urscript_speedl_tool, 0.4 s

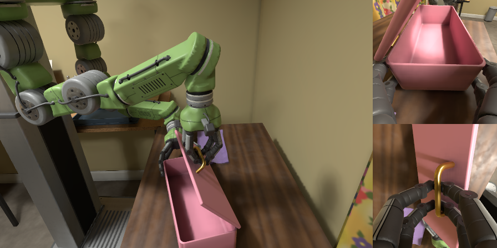R 16 345 468, -1 100 0, -98 -1 -21, 0, tips 18 -7 146, 18 2 145, -18 6 147, -18 -4 146. L -39 469 587, 19 38 -90, -98 0 -21, 126, tips 18 73 145, 18 -71 146, -18 -70 147, -18 71 147. Base. Camera 512, -3 47 88, 100 7 0

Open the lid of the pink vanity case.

speedl(in_tool([0.000, -0.002, -0.001, 0.00, 0.00, 0.00]), a=5) # right
rq_move(255) # right
set_thumb([0.001, -0.048, 0.031]) # right
set_index([0.000, 0.065, 0.049]) # right
set_middle([0.000, 0.065, 0.051]) # right
set_ring([0.000, -0.065, 0.050]) # right
speedl(in_tool([0.000, 0.000, 0.000, 0.00, 0.00, 0.00]), a=5) # left
rq_move(27) # left
set_thumb([0.000, 0.000, 0.000]) # left
set_index([0.000, 0.000, 0.000]) # left
set_middle([0.000, -0.005, 0.000]) # left
set_ring([0.000, 0.000, 0.000]) # left
set_base([0.000, 0.000, 0.000])
